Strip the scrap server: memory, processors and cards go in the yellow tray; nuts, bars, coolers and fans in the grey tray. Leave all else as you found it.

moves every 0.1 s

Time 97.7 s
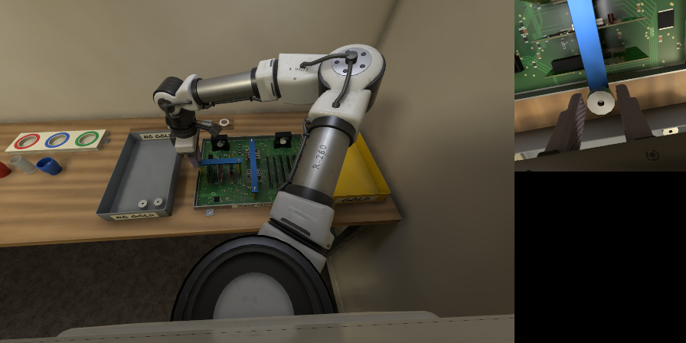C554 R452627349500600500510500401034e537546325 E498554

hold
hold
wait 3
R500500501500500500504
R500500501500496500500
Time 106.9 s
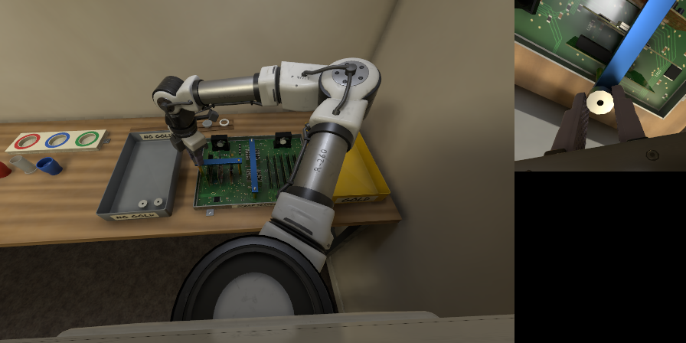C554 R452627349500600499580499440026e538551326 E498554

R500500501500441500500
R500500501500440501500
R500500501500440501500
R500500501500440501500
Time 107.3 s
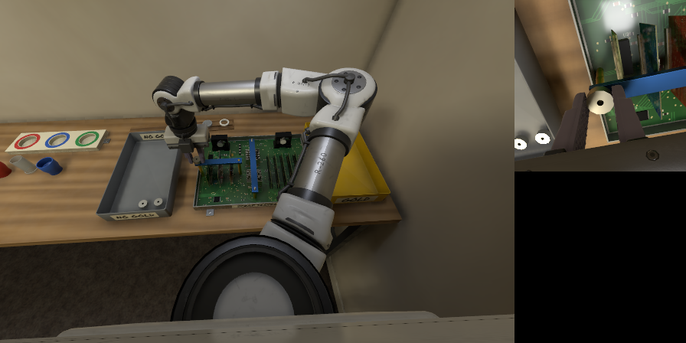C554 R452627349501600499598500518026e539555327 E498554

R500500501501440501500
R500500501500440501500
R501500501500441501500
R501500501500441501500
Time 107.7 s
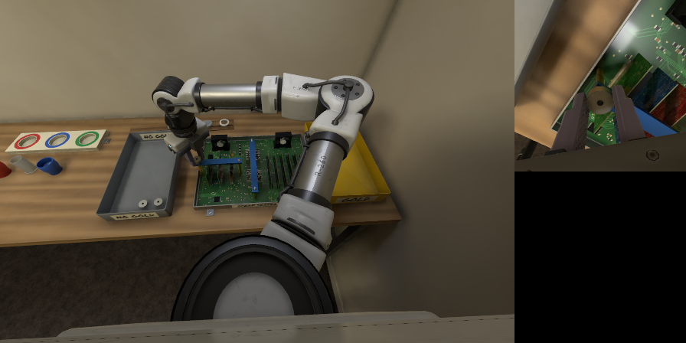C554 R452627349501600499554500584026e540559328 E498554

R501500501500441501500
R501500501500440501500
R501501501500440500500
R501501501500440500500
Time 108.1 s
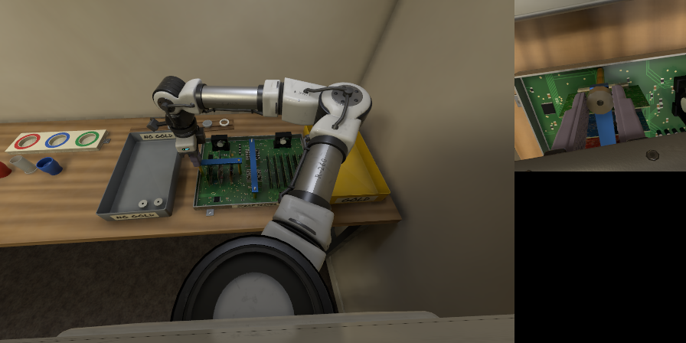C554 R452627349500600499475501597026e540563328 E498554

R501501501500441500500
R501501501500441500500
R501501501500440500500
R501501501500440500500
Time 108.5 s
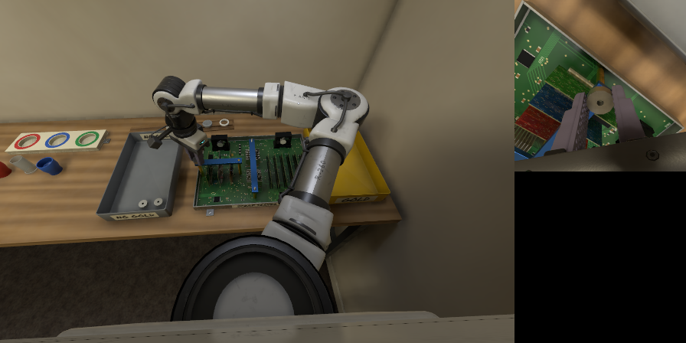C554 R452627349500600499412501547026e540565329 E498554

R501501501500440501500
R501501501500441501500
R501501501500441501500
R501501501501441500500
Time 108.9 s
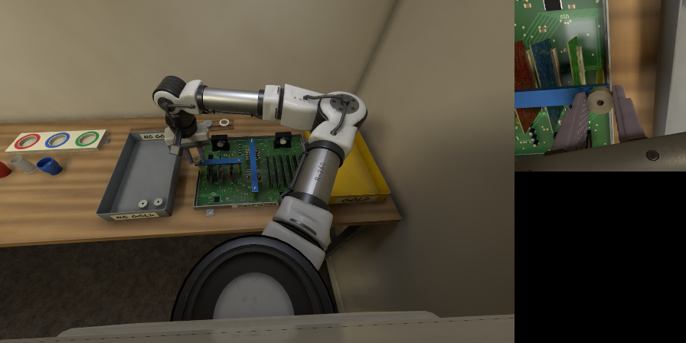C554 R452627349500600499405500468026e540567329 E498554

R501501501501440500500
R501501501500440500500
R501501501500444500510
R501501501500463500508
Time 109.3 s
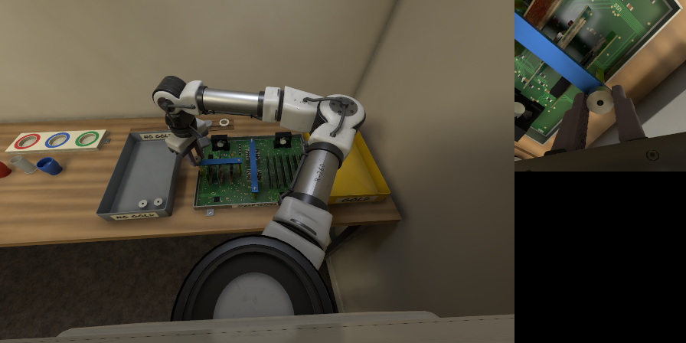C554 R452627349500600499456499410026e540569329 E498554

hold
hold
hold
hold
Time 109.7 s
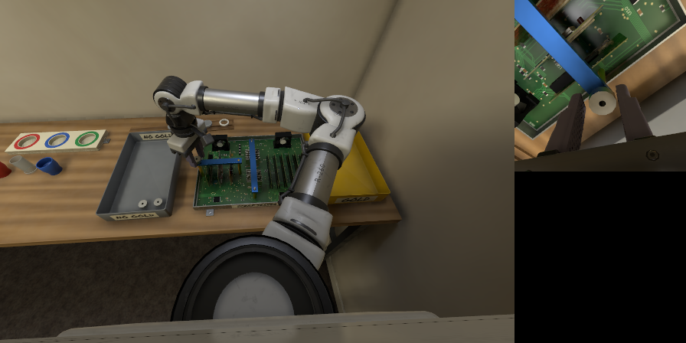C554 R452627349500600499461499408034e540569329 E498554

hold
hold
R500500500500523500500
R500500500500545500500e500501500
R500500500500558500500
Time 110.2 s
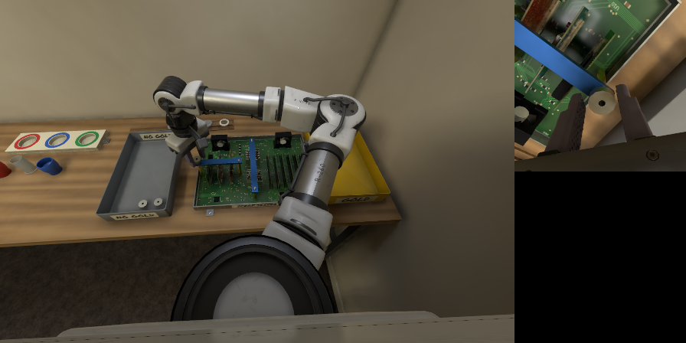C554 R452627349500600499436500423034e540569329 E498554

R500500500500559500500
R500500500500560500500
R499500500500560500500
R500500500500560500500
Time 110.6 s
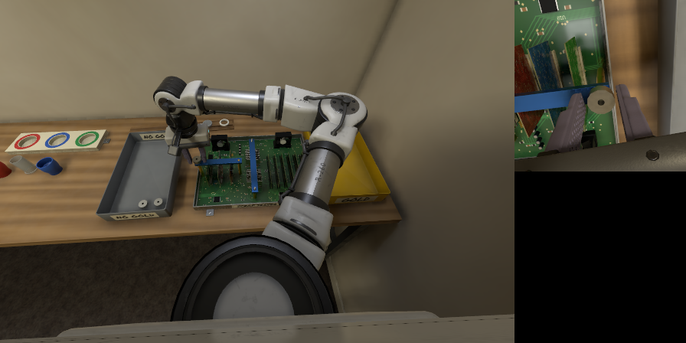C554 R452627349500600499400500494034e540567329 E498554

R500500500500560500500
R500500500500559500500
R500500500500559500500e499498500
R500500500500560500500
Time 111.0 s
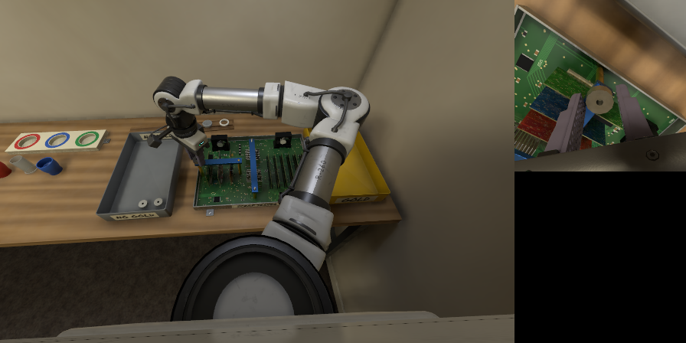C554 R452627349500600500428500569034e540565328 E498554

R500500500500560500500
R500499500500560500500
R500500500500559500500
R500500500500559500500
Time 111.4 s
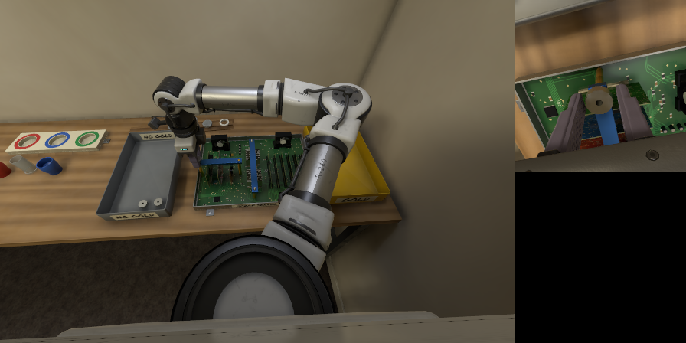C554 R452627349500600500502500600034e540562328 E498554

R500500500499559500500
R500500500500560500500
R500500500500560500500
R500500500500560500500e499493499
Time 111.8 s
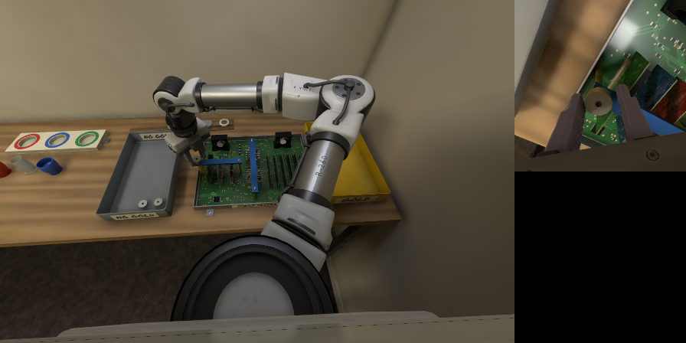C554 R452627349500600500575500566034e540558328 E498554

R500500500500560500500
R500500500500559500500
R500500500500559500500
R499500499500560500500
